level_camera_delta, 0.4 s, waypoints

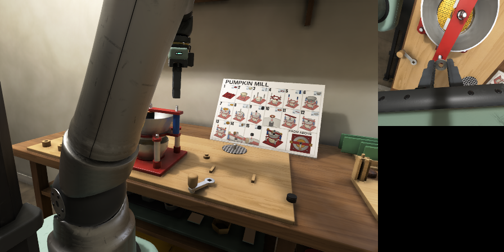R -34 73 624, 0 100 0, -12 0 99, 21. Base. Camera 1117, 1 26 97, 100 -5 0

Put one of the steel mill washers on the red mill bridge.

R502507499500500500479 B500500500
